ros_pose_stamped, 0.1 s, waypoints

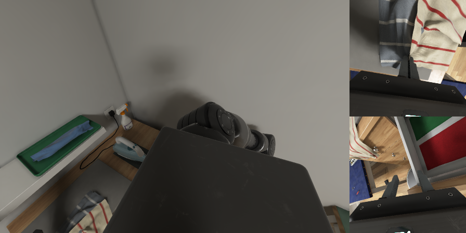R 33 -178 886, 57 20 -80, -25 -88 -40, 50. L 516 146 909, -3 -22 -98, -99 15 0, 2. Base. Head -70 45. Camera 78 -76 1635, 24 -66 -71, -94 -34 0
right_pose: {position: {x: 0.0335, y: -0.1780, z: 0.8865}, orientation: {x: -0.930, y: 0.182, z: -0.275, w: 0.163}}
right_gripper: {position: 0.0500}
left_pose: {position: {x: 0.5164, y: 0.1458, z: 0.9094}, orientation: {x: 0.649, y: -0.752, z: 0.072, w: 0.084}}
left_gripper: {position: 0.0022}
base: {forward: 0.0000, left: 0.0000, turn_left: 0.000}
head: {pan: -1.223, tilt: 0.787}

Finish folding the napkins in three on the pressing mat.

right_pose: {position: {x: 0.0602, y: -0.1566, z: 0.8870}, orientation: {x: -0.937, y: 0.182, z: -0.239, w: 0.177}}
left_pose: {position: {x: 0.5162, y: 0.1461, z: 0.9082}, orientation: {x: 0.647, y: -0.754, z: 0.071, w: 0.090}}
left_gripper: {position: 0.0030}
base: {forward: -0.0003, left: 0.0000, turn_left: -0.001}
head: {pan: -1.220, tilt: 0.787}
